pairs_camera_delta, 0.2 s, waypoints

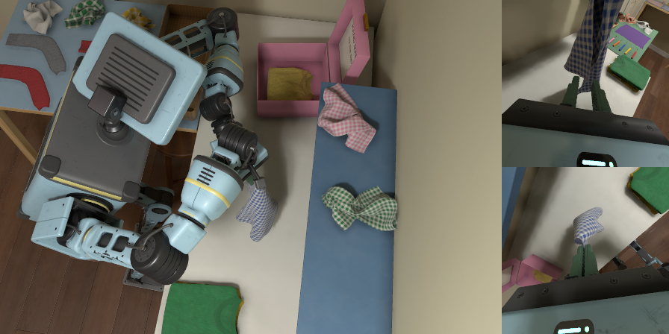R 2 32 1383, 15 43 89, -73 66 -19, 2. L -20 19 1529, 39 92 11, -90 40 -17, 24. Base. Camera 2399, -1 -44 -90

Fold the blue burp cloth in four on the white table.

R: position x=+0 y=+0 z=+0 rotation rx=-0.2 ry=-0.3 rz=-0.5 grip=-1 | L: position x=+1 y=+4 z=+0 rotation rx=+0.5 ry=-0.2 rz=+0.4 | base forward=+0 left=+0 turn_left=+0.0
